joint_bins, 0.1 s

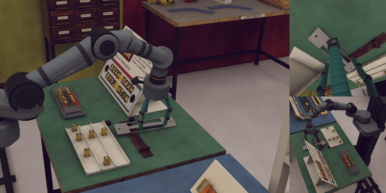R joints 37 -39 58 62 -8 73 -21, 659 -18 38, -2 19 -98, -7 -98 -19, 103. Torso joints 739. Base. Camera 80 -1230 853, 37 81 -47, 91 -40 2

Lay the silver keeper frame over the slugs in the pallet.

128 128 128 128 128 128 128 206 128 128 128 128
